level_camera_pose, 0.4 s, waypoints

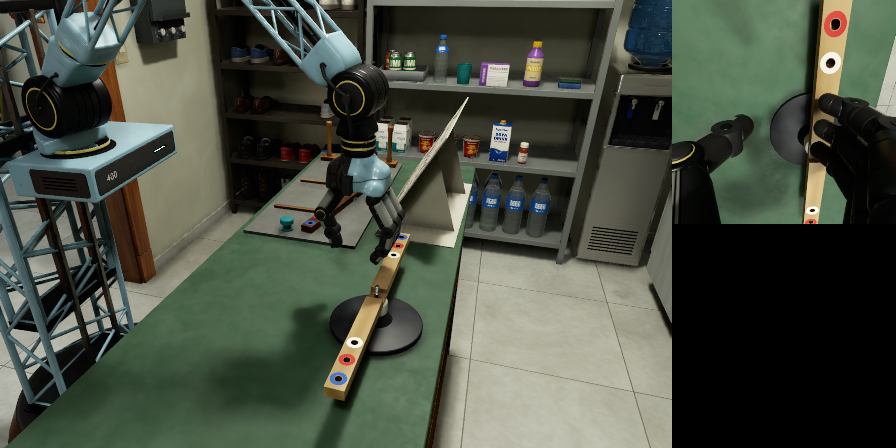R 41 446 820, 2 100 1, 93 -1 -36, 65, tips 0 -45 176, 30 43 178, 0 43 178, -30 43 178. Base. Camera 574, 0 45 89, 100 0 0
R510612455502600501593499464065t500500500i500500500m500500500r500500500 B500500500

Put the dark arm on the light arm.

R507615493500600501591500459065i500501500
